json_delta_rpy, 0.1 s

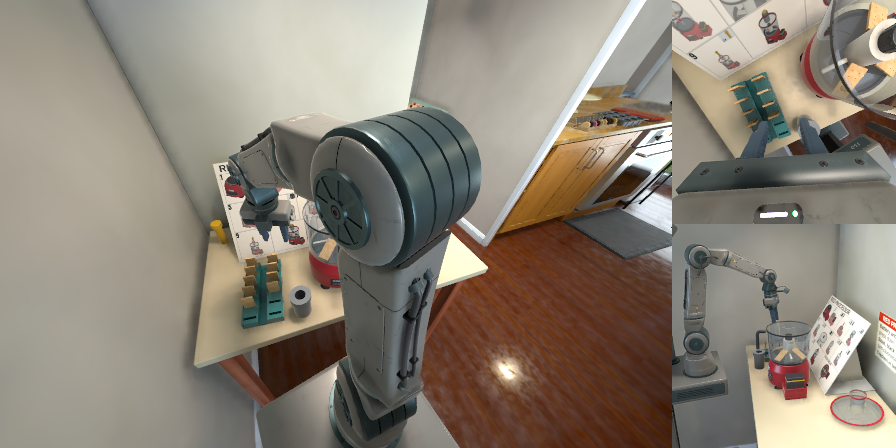R 461 45 255, 13 -8 -99, -54 -84 0, 44. Base. Camera -2 110 684, 66 -36 -66, -48 -88 0

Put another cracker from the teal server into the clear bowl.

{"arm": {"position": {"x": -2.9, "y": 16.9, "z": -15.9}, "rotation": {"roll": 0.6, "pitch": 0.7, "yaw": 2.1}}}
